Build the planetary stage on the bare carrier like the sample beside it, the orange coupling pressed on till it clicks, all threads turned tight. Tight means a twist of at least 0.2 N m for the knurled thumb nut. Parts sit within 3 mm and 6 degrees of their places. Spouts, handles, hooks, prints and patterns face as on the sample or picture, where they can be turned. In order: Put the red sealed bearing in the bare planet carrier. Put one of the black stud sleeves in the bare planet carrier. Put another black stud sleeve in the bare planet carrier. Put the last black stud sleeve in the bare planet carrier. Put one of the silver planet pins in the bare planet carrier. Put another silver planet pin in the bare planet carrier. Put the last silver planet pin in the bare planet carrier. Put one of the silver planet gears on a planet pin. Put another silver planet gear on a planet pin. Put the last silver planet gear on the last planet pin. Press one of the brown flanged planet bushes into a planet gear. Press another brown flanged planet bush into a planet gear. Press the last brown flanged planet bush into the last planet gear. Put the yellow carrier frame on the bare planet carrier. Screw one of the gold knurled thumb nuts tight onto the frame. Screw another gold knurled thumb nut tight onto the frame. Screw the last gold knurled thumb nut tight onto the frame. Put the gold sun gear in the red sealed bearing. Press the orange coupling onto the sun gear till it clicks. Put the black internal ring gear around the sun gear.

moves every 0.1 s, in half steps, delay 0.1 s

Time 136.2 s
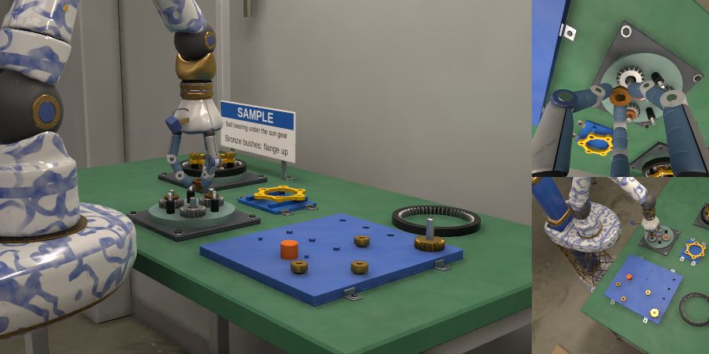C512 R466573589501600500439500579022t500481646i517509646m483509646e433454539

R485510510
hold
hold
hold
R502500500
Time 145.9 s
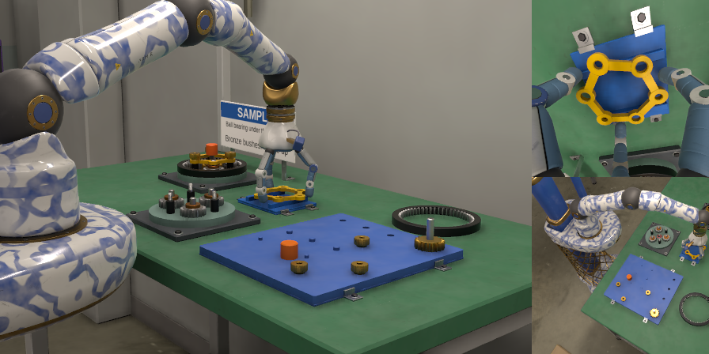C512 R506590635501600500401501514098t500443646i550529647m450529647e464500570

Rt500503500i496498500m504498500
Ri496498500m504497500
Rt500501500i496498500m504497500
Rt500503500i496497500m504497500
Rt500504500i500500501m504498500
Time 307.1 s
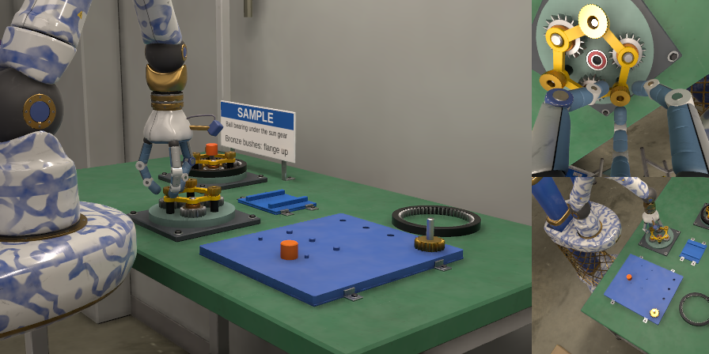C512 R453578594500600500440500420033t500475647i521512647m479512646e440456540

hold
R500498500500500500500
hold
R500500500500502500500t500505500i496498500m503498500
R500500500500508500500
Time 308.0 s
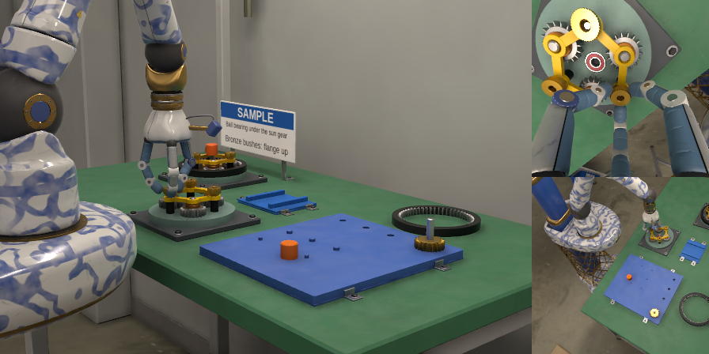C512 R453578594500600501428500431024t500481647i518510647m482510646e439455540

R498500500500606502500t500502499i498500499m501500500
R498500500500616502500t500509497i491496496m507496496
R500500500500616500500t500515494i484491492m514491491
R500500500498616500500t500518491i479489488m519488488
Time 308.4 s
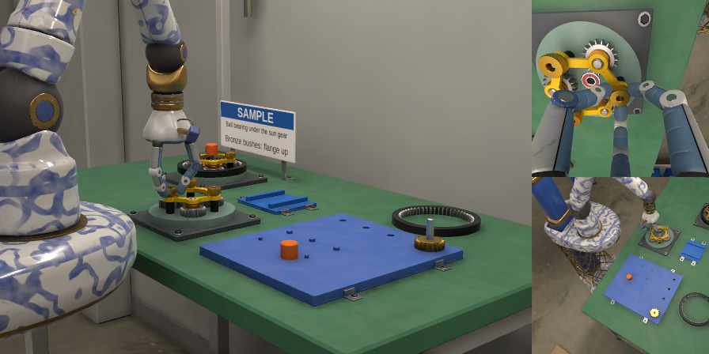C512 R453578594500600501400500499021t500481647i516509646m484510646e436455542

R500498500498616502500
R500498500500616502500t500517492
R500498500500616500500i481488489
R500498500500616500500
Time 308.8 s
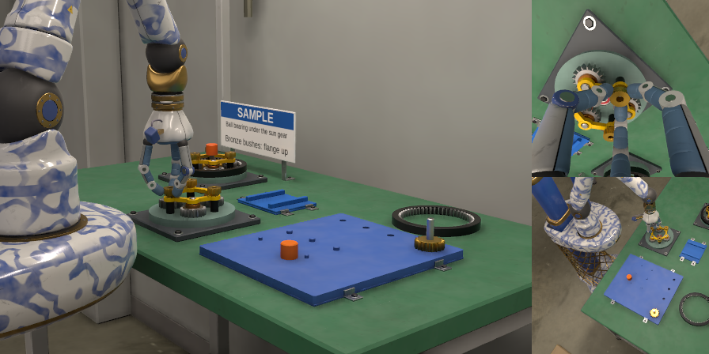C512 R453578594500600501432499573020t500482646i515509646m485510646e432455544

R500498500500616502500
R498498498500616502500e472500513
R498498500498616502500
R498498500498616500500
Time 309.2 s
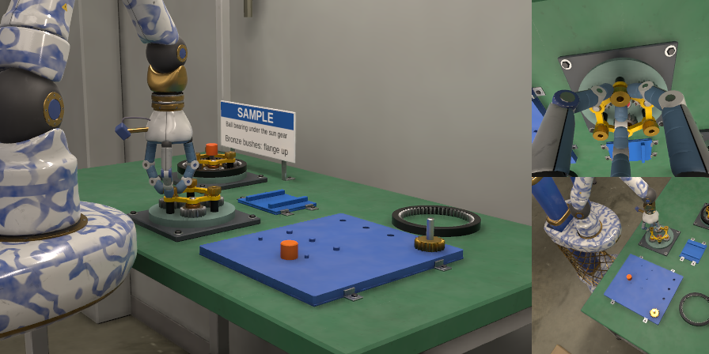C512 R453578594500600501519499598020t500482646i515509646m485510646e426455547

R500498500500616500500
R498498500500616500500
R498498500500616502500m517487489
R498498500500616502500
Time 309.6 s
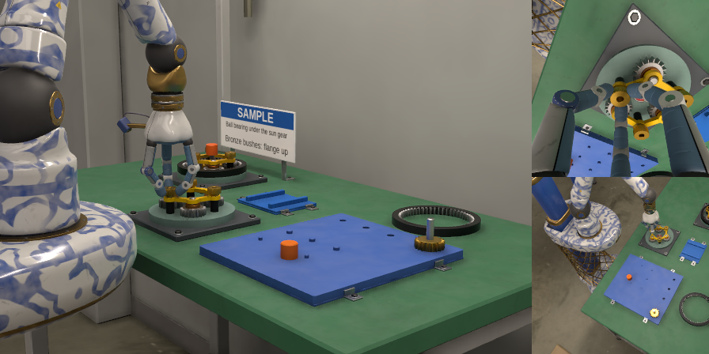C512 R453578594500600501580499560020t500482646i515509646m485510646e422455548

R498498500500616502500
R498498500498616500500
R498498500498616500500
R498498500500616500500
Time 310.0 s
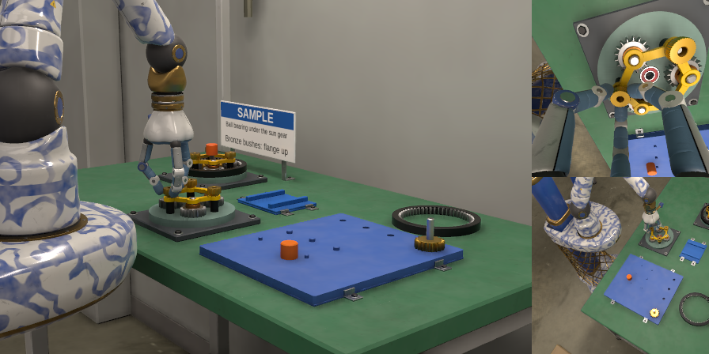C512 R453578594500600500598500482020t500482646i515509646m485510646e418456551

R500498500500616502500e468510516
R500498500500616502500
R500498500500616500500
R500498500500616500500
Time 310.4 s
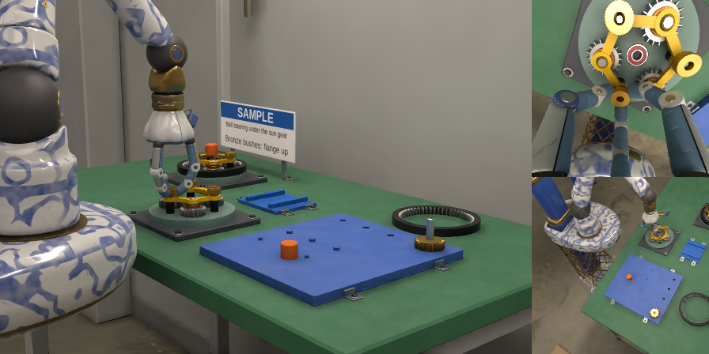C512 R453578594500600501553501415020t500482646i515509646m485510646e411458554

R500498500500592500500
R500498502500548500500
hold
hold
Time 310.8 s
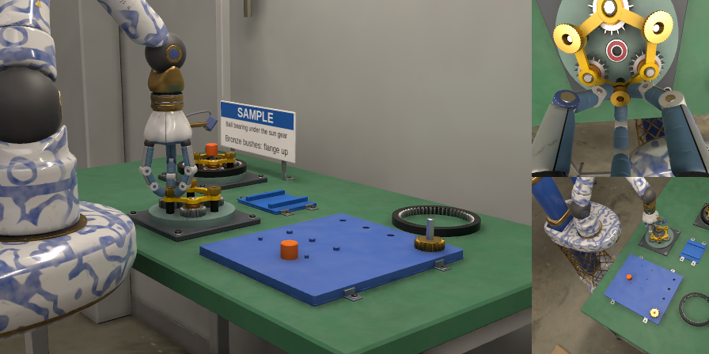C512 R453578594500600501502501400020t500482646i515509646m485510646e406460556

R500498500500492500500t500513494i485490491m513489492
R500498500500486500500t500504498i495496498m504496498
R500498500500470500500t500499500i501500500m500501500
R500498500500450500500t500499500i501500500m499501500
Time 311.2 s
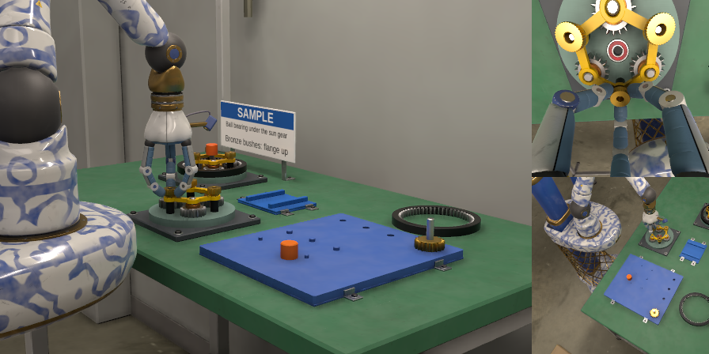C512 R453578594500600501509501400022t500481647i516510647m484510646e407460556

R500500500500422500500t500499500i501500500m499501500
R500500500500398500500t500498500i502501500m499501500
R500500500500386500500t500495500i505502500m496503500
R500498500500384500500m496502500
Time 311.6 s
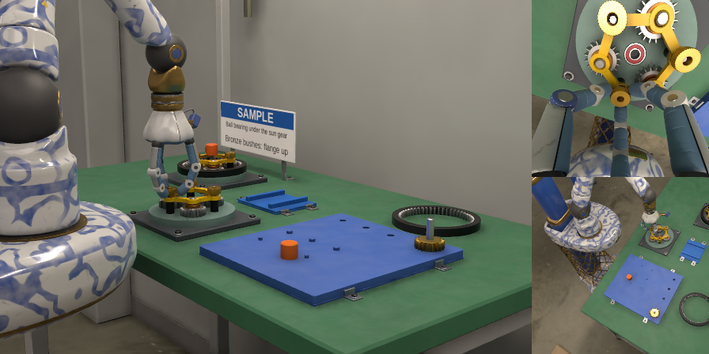C512 R453578594500600501564501423026t500479647i518511647m482511647e411458554

R500498500500384498500m497501500
R500500500502384500500
R498500500502384500500
R500500498500386500500
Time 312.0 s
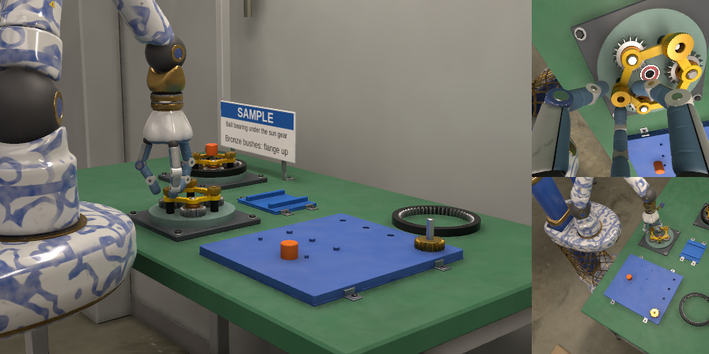C512 R453578594500600501600500506034t500475647i522513647m479513647e419456550

R500498498500384498500e517496492
R500500500500384500500
R500500500500384500500
R500500500500384500500
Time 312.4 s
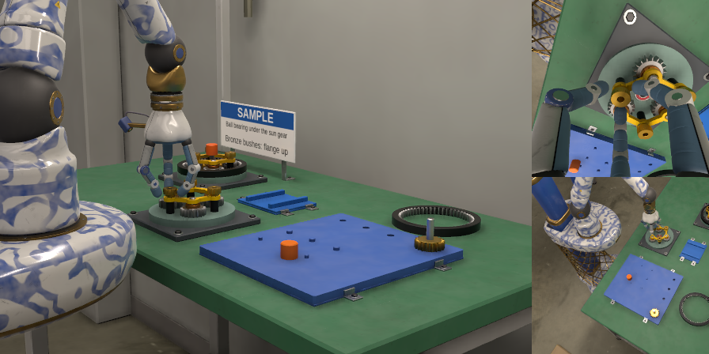C512 R453578594500600501571500571034t500475647i522513647m479512647e422455549

R500498500502384500500
R500498500502384500500
R500500500500384498500
R500500500500384498500
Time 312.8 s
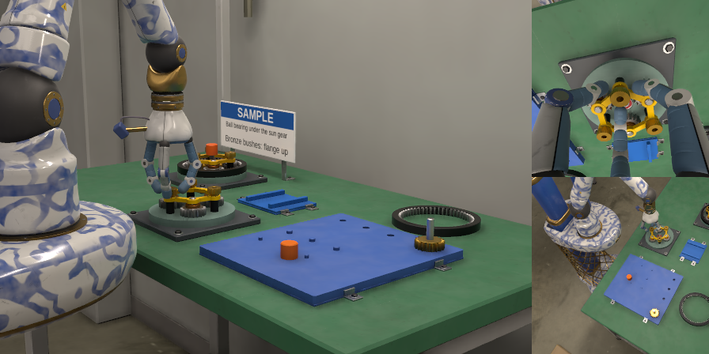C512 R453578594500600501485499599034t500475647i522513647m479512647e428455546

R500500500500384500500
R500500500500384500500
R500500500502384500500
R500498500502386498500e515500490
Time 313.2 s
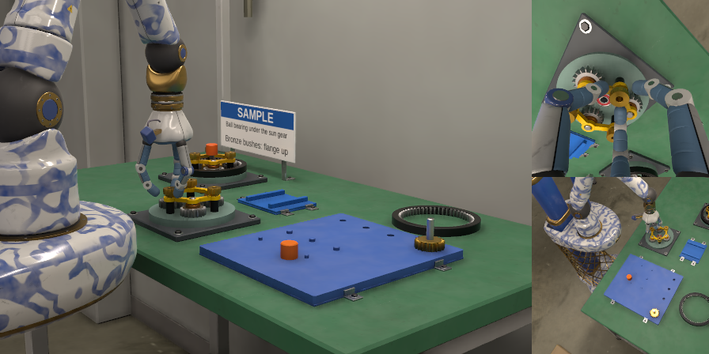C512 R453578594500600500423500563034t500475647i522513647m479512647e432455544

R500498498500386498500
R500500500500384498500
R500500500500384500500
R500500500500384500500
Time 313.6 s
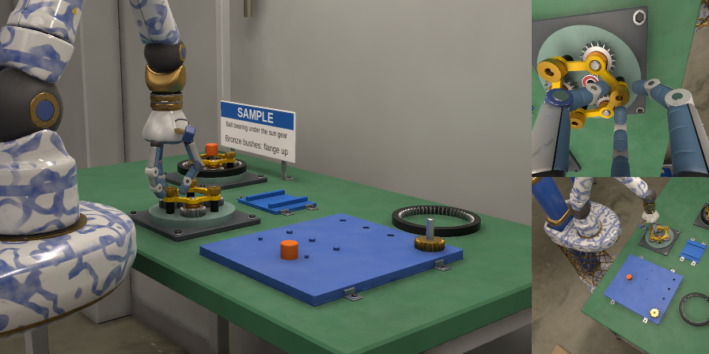C512 R453578594500600501401500486034t500475647i522513647m479512647e435455542

R500500498502384500500
R500500498502392500500e517504490
R500500500500430500500
R500500500500472500500
